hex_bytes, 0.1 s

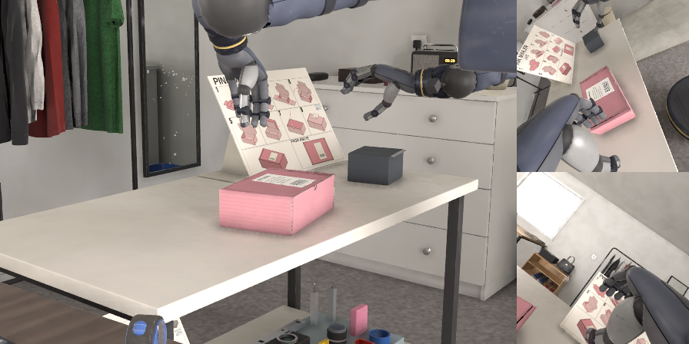R 222 186 1654, -68 67 31, -61 -74 28, 60, tips 15 9 124, 21 84 126, 4 84 125, -13 85 122, -28 87 109. L -10 180 1316, 2 99 -14, -36 -13 -92, 60, tips 15 -10 124, 21 -84 125, 4 -84 125, -13 -85 122, -27 -87 109. Base. Camera 413, 0 21 98, 100 0 0

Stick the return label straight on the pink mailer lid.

done
